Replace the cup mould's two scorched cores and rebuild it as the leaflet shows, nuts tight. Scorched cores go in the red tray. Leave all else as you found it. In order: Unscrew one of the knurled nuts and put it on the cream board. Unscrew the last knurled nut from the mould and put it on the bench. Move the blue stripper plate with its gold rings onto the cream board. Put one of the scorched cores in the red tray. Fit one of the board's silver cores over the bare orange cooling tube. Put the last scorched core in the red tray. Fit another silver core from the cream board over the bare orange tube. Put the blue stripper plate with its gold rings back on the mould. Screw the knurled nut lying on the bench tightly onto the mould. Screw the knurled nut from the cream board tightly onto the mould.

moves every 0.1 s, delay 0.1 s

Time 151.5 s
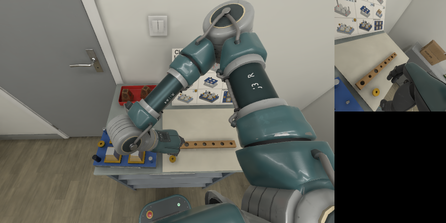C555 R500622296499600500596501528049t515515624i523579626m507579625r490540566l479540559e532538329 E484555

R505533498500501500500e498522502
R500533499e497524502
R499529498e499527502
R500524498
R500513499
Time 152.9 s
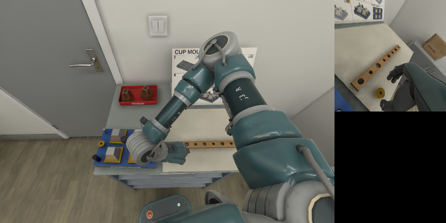C555 R504642295499600500597501525049t515515624i523579626m507579625r490540566l479540559e533554330 E484555

R499509499500500499500t500505500i500495500m500495500
R499517499i500495500
R498519499i500495500m500495500
R498517499t500504500i500494500m500495500
R500515498t500504500i500494500m500495500
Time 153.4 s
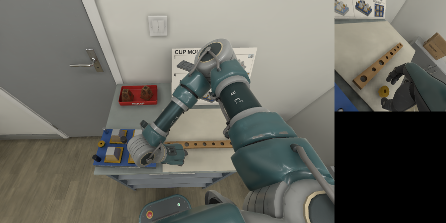C555 R504648295500600500597500525039t515520624i523573626m507573625r490540566l479540559e531558329 E484555

R500512499t500504500i500494500m500495500
R500507499t500504500i500494500m500495500
R499502499t500504500i500494500m500495500
Rt500505500i500494500m500495500
Rt500502500i500499500m500495500
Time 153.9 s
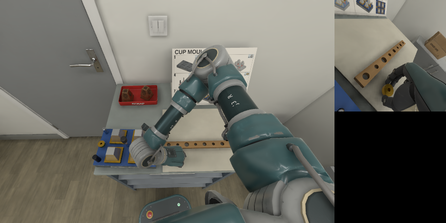C555 R504653295500600500597500525025t515525625i524564626m506566625r490540566l479540559e530562329 E484555

Rt500503499i500497499m500499499
Rt500509497i499495498m500497498r500500499l500500499
R499498499t500512497i499494498r500500497l500500497
R499488499m500496499
R498477500500499500500t501510498r500500497
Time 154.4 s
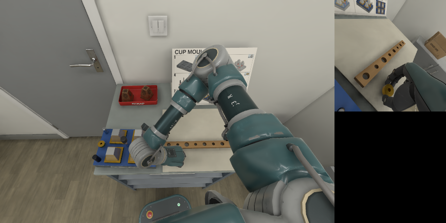C555 R504652295500600500597500525022t515526624i524562625m507565625r490540564l479540557e530561329 E484555

R493472502500496500500t501510498r500500497l501501498
R486473506500492499500t501511498i499494499m499494498l501501498
R477481510500487499500t501513497i499493498r500500497l500501498
R470490514500483500500t502514496m499493497l500500498
R466496516500481500500i499492497m500493497r500501497l500500498
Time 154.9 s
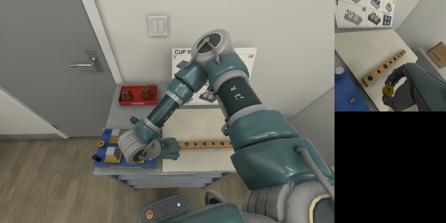C555 R496640299501600500592500539022t515527624i524562626m506564625r490540560l479541554e527552329 E484555

R467499517500481500500i499493498l500501498
R471499515501483500500
R476499512501486501500t501514497r499501498l500501499
R486500506500492501500
R495500501500497500500
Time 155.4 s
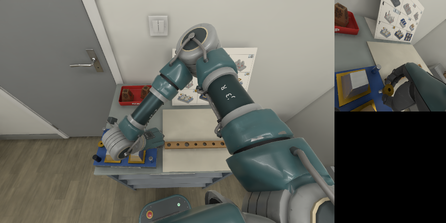C555 R482639307501600500576500565021t516527624i524562626m506564625r490541557l478542551e518548328 E484555

Rr500502499
hold
R500500499
R500504500502500501500
R501508500503500501500
R501509499503500501500
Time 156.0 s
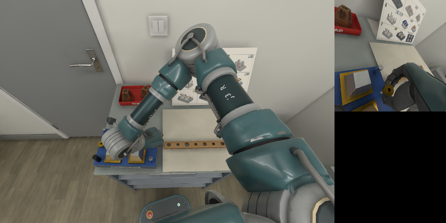C555 R481640307500600501575499566021t516527624i524562626m506564625r490543556l478542551e517549327 E484555

R499508499502504501500
R499505499501522500500
R500502499500542500500
R500500499500551500500
R500500499500549500500
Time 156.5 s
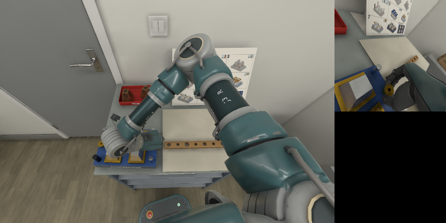C555 R482644308500600504592498539021t515527624i524562626m506564625r490543556l478542551e518555328 E484555

R500500499500530500500
R500500499500511500500
hold
hold
hold
